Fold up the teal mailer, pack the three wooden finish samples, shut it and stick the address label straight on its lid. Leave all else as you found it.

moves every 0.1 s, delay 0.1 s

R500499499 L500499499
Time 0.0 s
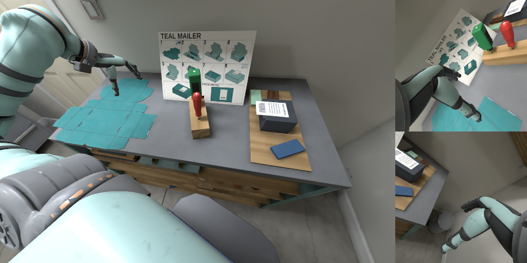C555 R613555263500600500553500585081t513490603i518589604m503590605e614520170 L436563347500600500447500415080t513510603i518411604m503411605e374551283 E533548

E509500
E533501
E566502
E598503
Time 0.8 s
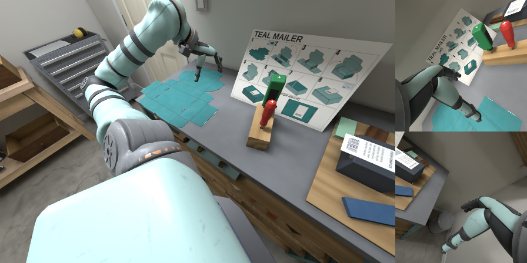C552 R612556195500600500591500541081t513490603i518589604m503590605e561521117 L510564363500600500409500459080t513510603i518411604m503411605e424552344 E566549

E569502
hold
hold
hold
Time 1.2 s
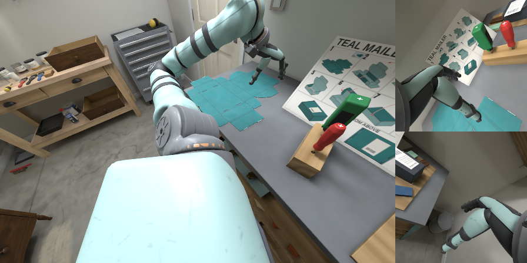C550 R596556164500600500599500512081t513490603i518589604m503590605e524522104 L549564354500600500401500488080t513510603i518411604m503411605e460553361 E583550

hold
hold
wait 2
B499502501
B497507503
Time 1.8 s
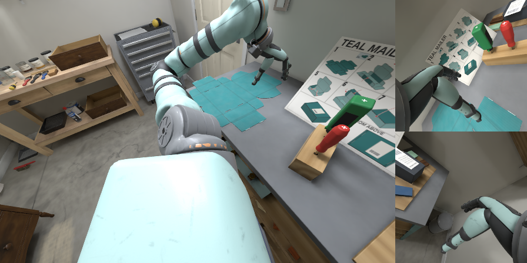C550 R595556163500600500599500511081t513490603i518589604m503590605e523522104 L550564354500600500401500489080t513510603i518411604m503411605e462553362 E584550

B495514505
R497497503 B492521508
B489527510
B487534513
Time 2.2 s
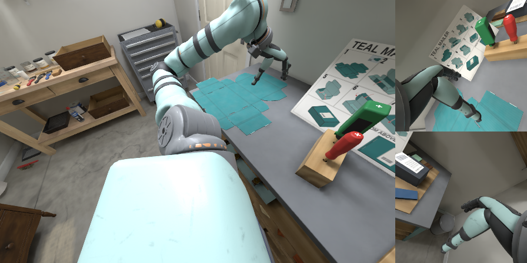C550 R594557163500600500599500511081t513490603i518589604m503590605e523522103 L549564354500600500401500489080t513510603i518411604m503411605e462553361 E584550

B485540515
B482545517
B480550519
B478554521
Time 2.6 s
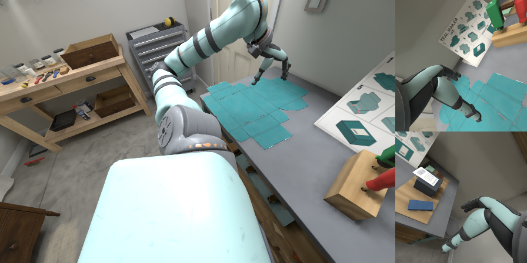C550 R595557163500600500599500511081t513490603i518589604m503590605e523522102 L550564354500600500401500489080t513510603i518411604m503411605e463553360 E584550

B477557523
B475561524
B474564524
B474565525
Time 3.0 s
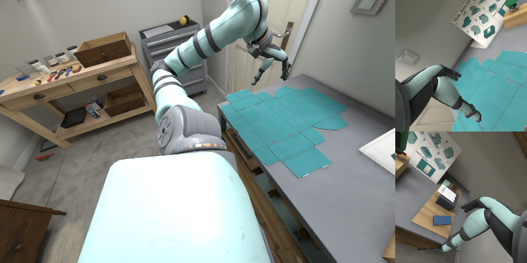C550 R595556163500600500599500511081t513490603i518589604m503590605e523522104 L550564354500600500401500489080t513510603i518411604m503411605e461553362 E584550

B474566526
B473566525
B473565525
B474563525
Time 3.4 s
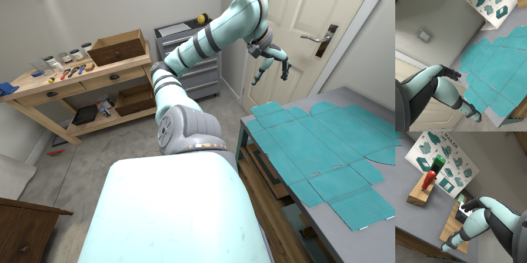C550 R595556163500600500599500511081t513490603i518589604m503590605e523522104 L550564354500600500401500489080t513510603i518411604m503411605e461553361 E584550

B475561524
B477559522
B478556521
B480551520
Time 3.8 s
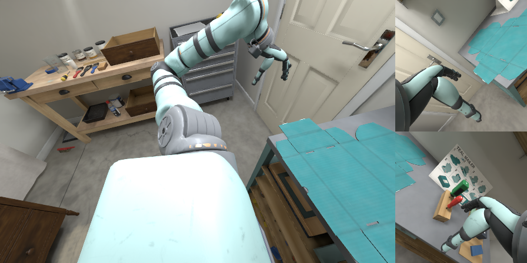C550 R595556163500600500599500511081t513490603i518589604m503590605e524522100 L550564354500600500401500489080t513510603i518411604m503411605e464553358 E584550

B482546518
B483541516
B486536514
B489529511
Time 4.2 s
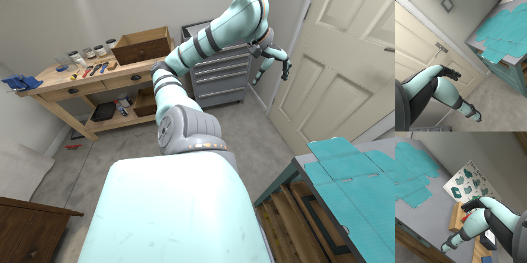C550 R595556162500600500599500511081t513490603i518589604m503590605e524522101 L550564353500600500401500489080t513510603i518411604m503411605e464552359 E584550

B491522509
B493516506
B496510503
hold
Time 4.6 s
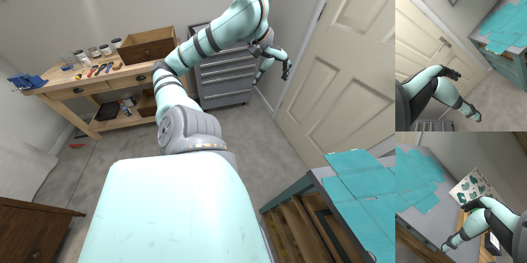C550 R595556162500600500599500511081t513490603i518589604m503590605e524522102 L550564353500600500401500489080t513510603i518411604m503411605e462552360 E584550

hold
hold
hold
hold
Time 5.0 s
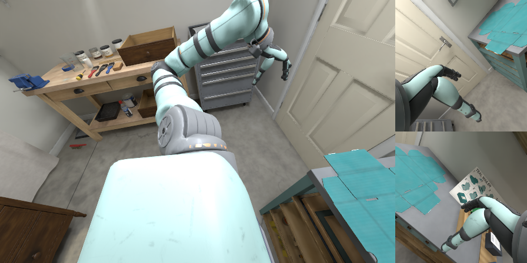C550 R595557163500600500599500511081t513490603i518589604m503590605e523522104 L550564354500600500401500489080t513510603i518411604m503411605e461553362 E584550

hold
R498497500 L498497500
R498490499e500495499 L498490499e496486499
R498481499e501489499 L498481499500500499500e494474499
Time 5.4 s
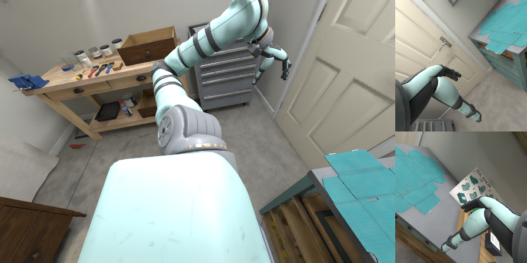C550 R595556163500600500599500511081t513490603i518589604m503590605e523522104 L550564354500600500401500489080t513510603i518411604m503411605e462553361 E584550

R498476499e503487498 L498476499e495470500
R498476499e505489498 L498475499e498471501
R499479499e505489499 L499478500e499472501
R501485500e504489499 L501485500500500501500e499476501
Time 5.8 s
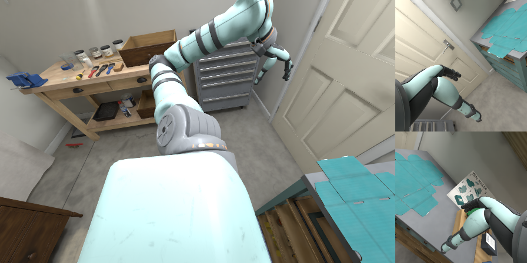C550 R599555163500600500599500511081t513490603i518589604m503590605e529526104 L554563354501600500401501489080t513510603i518411604m503411605e464550362 E584550

Re503492499 Le499484501
R501499500
hold
L499498500
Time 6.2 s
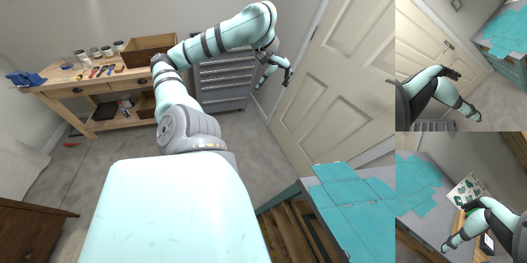C550 R602558164500600500599500511081t513490603i518589604m503590605e533528104 L557566354500600500401500489080t513510603i518411604m503411605e467548363 E584550

hold
hold
E490500
R498498499 E468499
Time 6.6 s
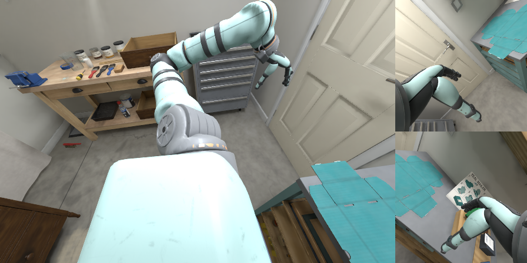C550 R602558164500600500599500511081t513490603i518589604m503590605e533528104 L557566355500600500401500489080t513510603i518411604m503411605e466548363 E584550

E437497
E406496
E379494
E359493
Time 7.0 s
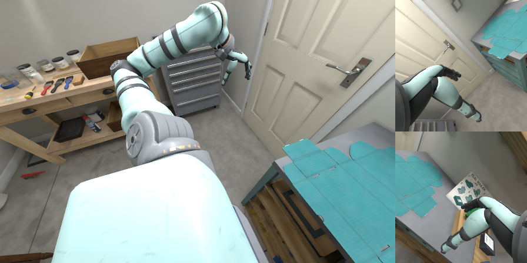C551 R617558195500600500592500539081t513490603i518589604m503590605e568528118 L520566366500600500408500461080t513510603i518411604m503411605e431548348 E568549

E347493
E344493
E351493
E366493
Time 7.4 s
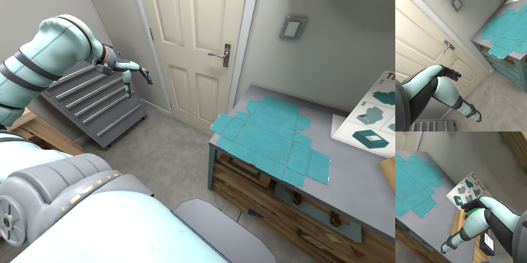C552 R615557275500600500549500587081t513490603i518589604m503590605e623528184 L433565350500600500451500413080t513510603i518411604m503411605e374548281 E530547

E389494
E419496
E453498
hold
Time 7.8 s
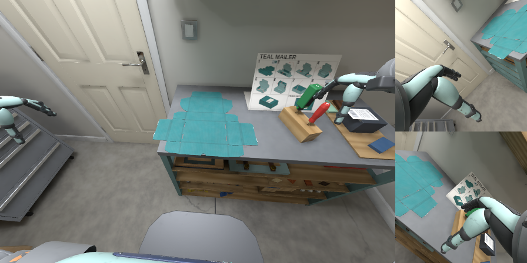C551 R583558322500600500504500600081t513490603i518589604m503590605e631528244 L387566307500600500496500400080t513510603i518411604m503411605e365548218 E503546

hold
hold
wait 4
Li499500500m500506500
Li498500500m500528495
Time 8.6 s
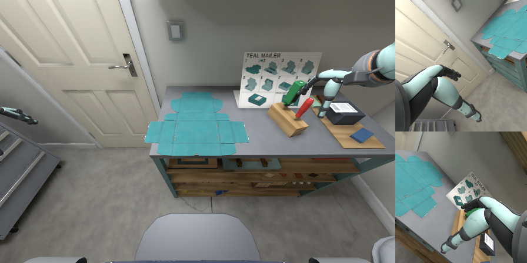C551 R578558326500600500500500600081t513490603i518589604m503590605e630528250 L384566302500600500500500400080t513510603i518411604m503411605e366548212 E500546

Li496500500m501547477
Li496500500m502542464
Lm503522468
Lm501507482
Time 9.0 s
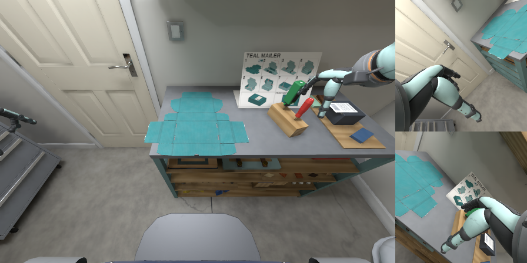C551 R578558326500600500500500600081t513490603i518589604m503590605e630528250 L384566302500600500500500400064t513510603i514411604m504457584e366548212 E500546

Lm500503493
Lm500501495
hold
Ri499500500m500494500 Lm500499498
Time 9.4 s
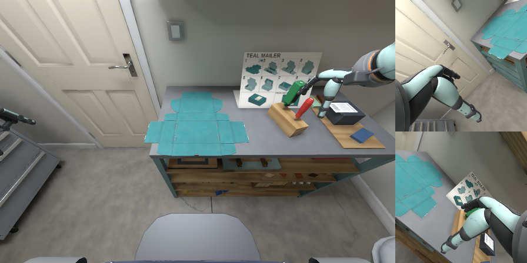C551 R578558326500600500500500600081t513490603i518589604m503590605e630528250 L384566302500600500500500400060t513511603i513412604m505464565e366548212 E500546

Ri497500500m500472495
Ri496500500m501453477
Ri496500500m502458464
Rm503478467
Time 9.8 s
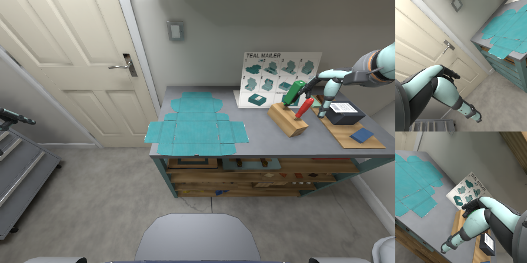C551 R578558326500600500500500600072t513490603i515589604m502559598e630528250 L384566302500600500500500400060t513511603i513412604m505463563e366548212 E500546

Rm501493482
hold
Rm500499495
hold
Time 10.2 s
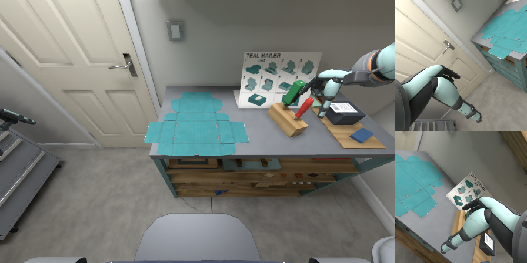C551 R578558326500600500500500600060t513490603i513589604m505537566e630528250 L384566302500600500500500400060t513511603i513412604m505463563e366548212 E500546

R499499499500500501500
R495501499498500504500
R489503499497499509500
R483505500495499513500
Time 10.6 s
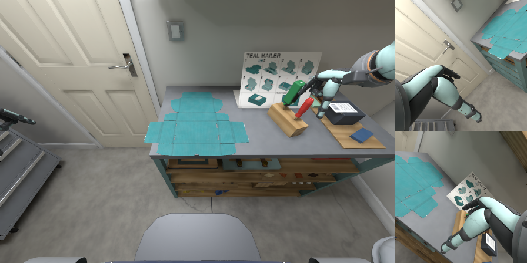C551 R577558326498600499500501600060t513489603i513589604m505536562e630529251 L384566302500600500500500400060t513511603i513412604m505463563e366548212 E500546

R478507500493500518500e500506507
R473507500491500523500
R467504499489501528500
R463500500487503532500e500515512
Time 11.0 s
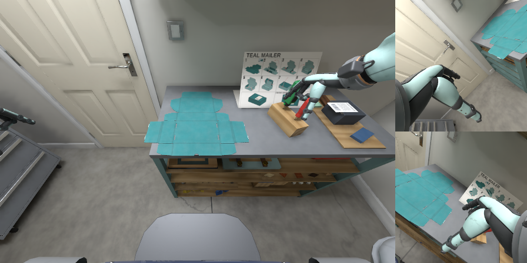C551 R567561325472595488497512599060t513489603i513589604m505536562e630532254 L384565301500600500500500400060t513511603i513412604m505463563e366548212 E500546

R462495501484505536500e499517513
R462489504481507540500e499520513
R464483509477510544500e499523513
R470478515473513547500e497525514
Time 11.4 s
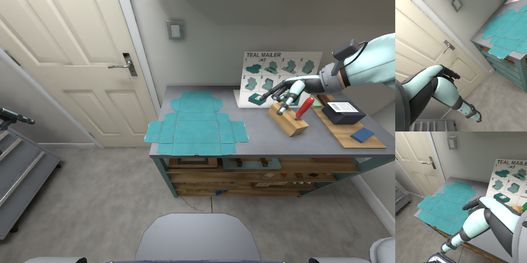C551 R549559326427563472492533594060t513489603i513589604m505536562e630539260 L384565301500600500500500400060t513511603i513412604m505463563e366548212 E500546

R479475523469516550500e496529513
R489474533465518552500e494532514
R501477543461520553500e493534512
R512482551457521553500e490535513
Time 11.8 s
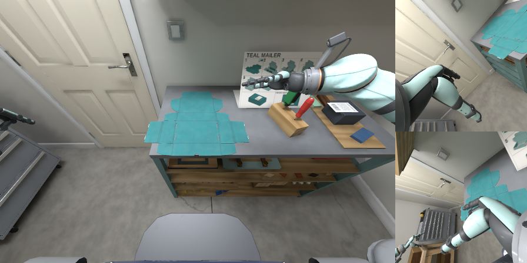C551 R538544339404474486472565570060t513489603i513589604m505536562e627555268 L384565301500600500500500400060t513511603i513412604m505463563e366548212 E500546

R521492558454520554500e487536514
R527508561450519554500e484537514
R529525560447518554500e482537513
R525541555445516553500e479535514
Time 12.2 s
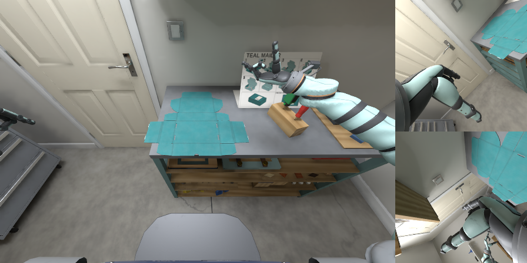C551 R547542363445427541437568538060t513489603i513589604m505536562e622566273 L384566301500600500500500400060t513511603i513412604m505463563e366548212 E500546

R516558546443513552500e476534513
R504570534442510550500e474533512
R489572522441507548500
R479561511442507545500e470523517
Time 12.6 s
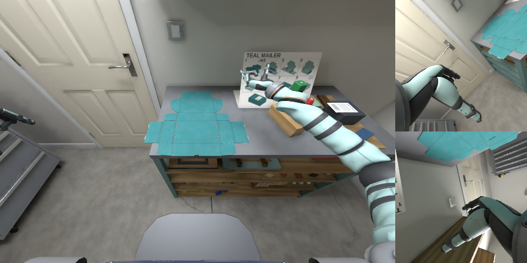C551 R556567386505470595403522512060t513489603i513589604m505536562e613580279 L384565301500600500500500400060t513511603i513412604m505463563e366548212 E500546

R485546504446510537500e473515516
R500539497451514527500e480508513
R511534492456518520500e485504510
R514530487460520517500e487502508
